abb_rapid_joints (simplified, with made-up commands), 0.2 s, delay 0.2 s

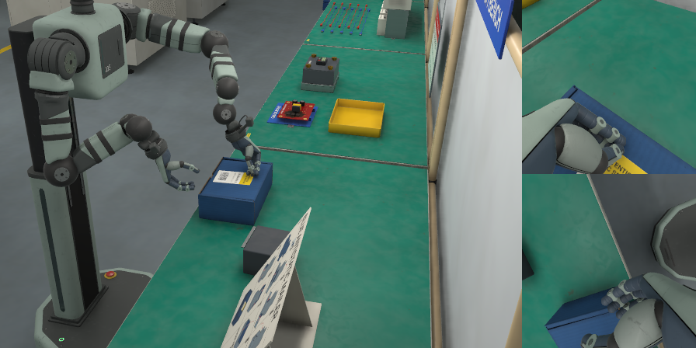R joints -2 15 147 133 -81 88 -60, 424 -171 150, 92 25 -29, -28 -9 -96, 39, tips 13 13 104, 17 65 105, 3 65 106, -10 66 102. L joints 79 14 76 81 58 35 53, 555 12 95, 31 -61 -73, -40 -78 48, 0, tips 11 -35 102, 19 -40 105, 3 -39 104, -9 -35 99. Torso joints 837. Base. Camera 934 -1534 940, -20 86 -47, 97 24 2
T_ROB_R: MoveAbsJ [-2.2,14.5,146.9,133.1,-81.1,87.5,-60.0], v10, fine, tool0;
T_ROB_R: g_MoveTo 39.4;
T_ROB_R: Set_thumb [12.7,13.1,104.4];
T_ROB_R: Set_index [17.3,64.9,105.5];
T_ROB_R: Set_middle [3.4,65.3,105.7];
T_ROB_R: Set_ring [-10.4,65.8,102.3];
T_ROB_L: MoveAbsJ [78.5,13.7,76.3,81.3,57.7,34.6,53.4], v10, fine, tool0;
T_ROB_L: g_MoveTo 0.0;
T_ROB_L: Set_thumb [11.4,-34.5,101.9];
T_ROB_L: Set_index [18.9,-40.0,104.9];
T_ROB_L: Set_middle [3.5,-38.7,104.4];
T_ROB_L: Set_ring [-9.1,-34.9,98.5];
Set_torso [837.5];
Set_base [0.0,0.0,0.0];

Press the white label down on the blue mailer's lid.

T_ROB_R: MoveAbsJ [-2.5,16.1,146.9,134.3,-80.7,88.4,-58.8], v40, fine, tool0;
T_ROB_R: g_MoveTo 47.1;
T_ROB_R: Set_thumb [12.7,8.1,104.4];
T_ROB_R: Set_index [17.3,69.9,105.5];
T_ROB_R: Set_middle [3.4,70.3,105.7];
T_ROB_R: Set_ring [-10.4,70.8,102.3];
T_ROB_L: MoveAbsJ [79.6,14.5,76.8,82.8,58.8,34.5,54.2], v30, fine, tool0;
T_ROB_L: g_MoveTo 1.5;
T_ROB_L: Set_thumb [12.5,-27.6,102.6];
T_ROB_L: Set_index [18.9,-45.0,106.9];
T_ROB_L: Set_middle [2.4,-48.7,106.4];
T_ROB_L: Set_ring [-11.1,-47.0,102.5];
